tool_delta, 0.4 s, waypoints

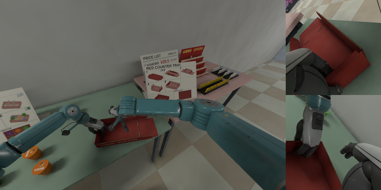R -135 462 316, 1 100 0, -68 1 73, 96, tips 15 -36 106, 21 130 107, 4 131 108. L -274 562 302, -13 99 -2, -98 -13 -17, 4, tips 15 -40 122, 20 -59 124, 4 -60 124. Base. Camera 1387, 0 64 77, 100 0 0

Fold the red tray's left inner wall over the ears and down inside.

R504495498500500467500t500500500i500500500m500500500 L500502504499500500496t503478490i500517493m500509496
